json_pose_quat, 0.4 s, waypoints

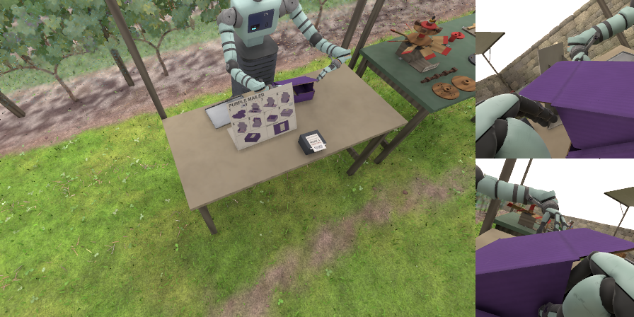R 554 -41 885, -26 51 -82, 38 84 39, 0, tips 12 34 104, 14 44 105, 3 45 106. L 575 237 916, -5 -47 -88, -44 80 -40, 81, tips 13 10 103, 18 -82 106, 3 -89 105. Base. Camera 1569 -717 1964, -50 17 -85, 37 93 -3
{"right": {"position": [0.554, -0.041, 0.885], "rotation": [0.179, -0.157, -0.942, -0.238], "gripper": 0.000, "thumb": [0.012, 0.034, 0.104], "index": [0.014, 0.044, 0.105], "middle": [0.003, 0.045, 0.106]}, "left": {"position": [0.575, 0.237, 0.916], "rotation": [0.075, 0.213, -0.947, 0.229], "gripper": 0.081, "thumb": [0.013, 0.010, 0.103], "index": [0.018, -0.082, 0.106], "middle": [0.003, -0.089, 0.105]}, "base": [0.000, 0.000, 0.000]}

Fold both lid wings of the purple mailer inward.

{"right": {"position": [0.553, -0.040, 0.885], "rotation": [0.177, -0.159, -0.941, -0.241], "thumb": [0.017, 0.060, 0.092], "index": [0.016, 0.032, 0.099], "middle": [0.005, 0.023, 0.089]}, "left": {"position": [0.542, 0.230, 0.987], "rotation": [-0.065, 0.382, -0.907, 0.166], "index": [0.018, -0.088, 0.105], "middle": [0.003, -0.090, 0.105]}}
